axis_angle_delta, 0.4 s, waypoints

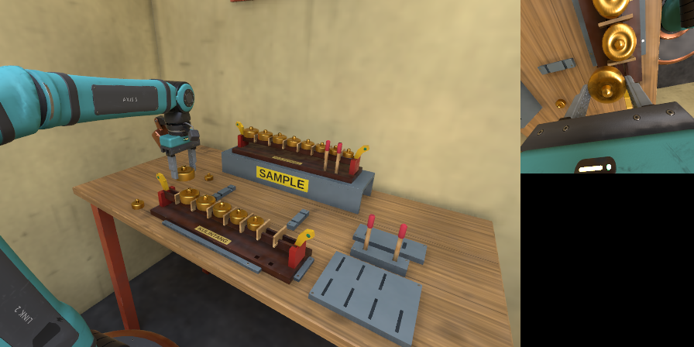R 390 254 135, 1 0 -100, -91 -41 -1, 61. Base. Camera 180 -533 479, 48 78 -41, 85 -52 1

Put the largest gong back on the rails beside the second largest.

position: -3.6 -0.3 -2.2; rotation: -0.10 0.99 -0.04 0.4; gripper: 5.2
base: 0.0 0.0 0.0
